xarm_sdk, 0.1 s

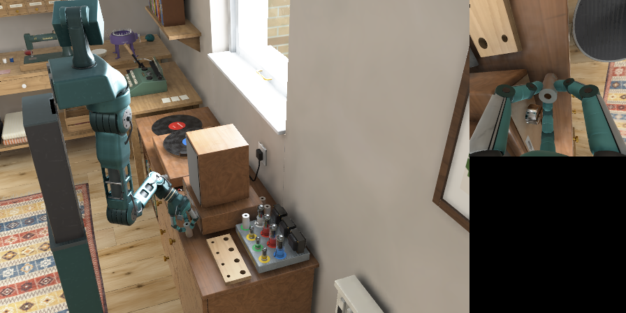R 335 131 43, 24 -5 -97, -72 66 -21, 22, tips 0 -18 150, 18 10 151, -17 10 151. Base. Camera -38 -1359 1295, 31 79 -52, 92 -38 -2
arm.set_servo_cartesian([334.6, 131.0, 42.8, -167.8, 7.1, -131.3])
arm.set_gripper_position(128)
arm.move_thumb(0.0, -18.1, 150.5)
arm.move_index(17.9, 10.3, 151.1)
arm.move_middle(-16.9, 9.8, 151.5)
base.move(0.0, 0.0, 0.0)

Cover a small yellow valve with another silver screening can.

arm.set_servo_cartesian([334.7, 130.4, 46.4, -167.8, 7.1, -131.3])
arm.set_gripper_position(39)
arm.move_thumb(0.0, 6.2, 136.4)
arm.move_index(-14.3, -7.8, 126.9)
arm.move_middle(17.2, -9.3, 125.4)
